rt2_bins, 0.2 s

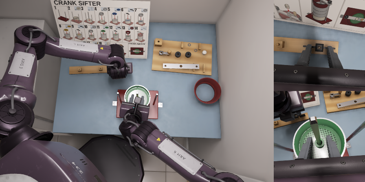R 407 134 147, 55 45 -71, 63 -78 -1, 31. L 466 320 50, 26 31 -91, 77 -64 0, 36. Base. Camera 272 -22 1109, 16 18 -97, 75 -66 0

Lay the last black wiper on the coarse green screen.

0 128 128 128 128 128 128 182 130 130 122 128 129 128 255 128 128 128
